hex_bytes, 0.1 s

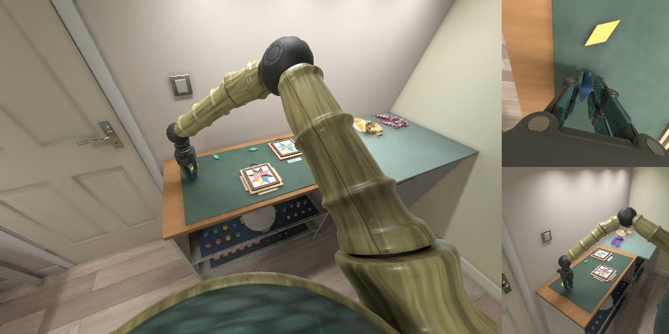R -291 587 585, 0 100 1, 98 0 18, 21. Base. Camera 642, 0 68 73, 100 0 0

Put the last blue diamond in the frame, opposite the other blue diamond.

7FB8737A38018027C8D98800800800
